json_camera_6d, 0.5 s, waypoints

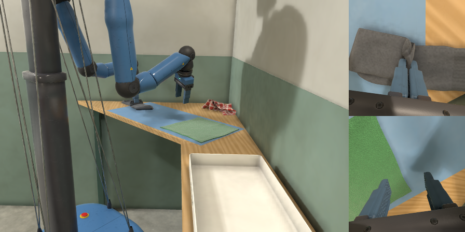R 38 -90 1413, -8 83 55, -51 -51 69, 59. L -232 -91 1755, 10 99 7, -48 -1 88, 6. Base. Camera 1241, 2 -96 -28
{"right": {"position": [0.038, -0.090, 1.413], "rotation": [-0.857, 0.227, -0.462, -0.509, -0.508, 0.695], "gripper": 0.059}, "left": {"position": [-0.232, -0.091, 1.755], "rotation": [-0.871, 0.119, -0.476, -0.481, -0.014, 0.877], "gripper": 0.006}, "base": [0.000, 0.000, 0.000]}

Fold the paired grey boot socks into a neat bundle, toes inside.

{"right": {"position": [0.038, -0.090, 1.412], "rotation": [-0.857, 0.227, -0.462, -0.509, -0.508, 0.695], "gripper": 0.059}, "left": {"position": [-0.232, -0.092, 1.755], "rotation": [-0.871, 0.122, -0.475, -0.480, -0.017, 0.877], "gripper": 0.028}, "base": [0.000, 0.000, 0.000]}
